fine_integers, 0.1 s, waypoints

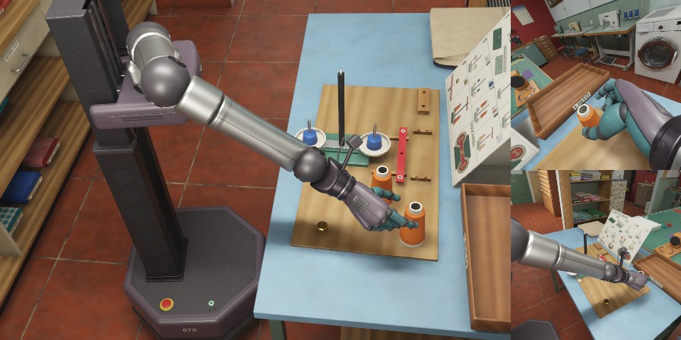R 647 -402 124, 74 27 -61, 34 -94 0, 45, tips 15 5 124, 15 88 126, 6 43 75, -10 40 66, -21 39 59. Base. Camera 465 -1248 1186, -10 68 -73, 99 3 -11
64733,-40183,12417,-26499,-4622,-12982,4519,1512,536,12445,1485,8792,12574,622,4318,7475,-964,4025,6617,-2080,3885,5916,0,0,0

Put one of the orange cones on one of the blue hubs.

65110,-39983,11907,-26532,-4679,-12910,4219,1511,936,12445,1485,8492,12574,623,4320,7486,-972,3961,6584,-2050,3880,5903,15,-32,0
